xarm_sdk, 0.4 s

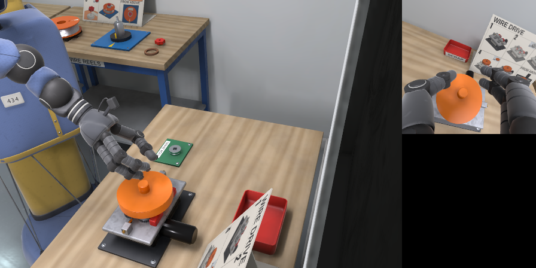R 808 107 218, 71 40 -58, 63 -74 25, 51, tips 0 -39 176, 15 34 178, -15 34 178. Base. Camera 1440 -158 809, -65 45 -61, 61 79 -6
arm.set_servo_cartesian([808.2, 107.4, 217.9, 156.7, -50.6, 59.0])
arm.set_gripper_position(283)
arm.move_thumb(0.0, -38.9, 176.3)
arm.move_index(15.2, 34.2, 177.7)
arm.move_middle(-15.2, 34.2, 177.7)
base.move(0.0, 0.0, 0.0)

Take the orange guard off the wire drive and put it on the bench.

arm.set_servo_cartesian([809.1, 107.1, 216.5, 156.9, -50.7, 58.9])
arm.set_gripper_position(264)
arm.move_thumb(0.0, -35.7, 176.8)
arm.move_index(15.2, 34.4, 178.2)
arm.move_middle(-15.2, 34.4, 178.2)
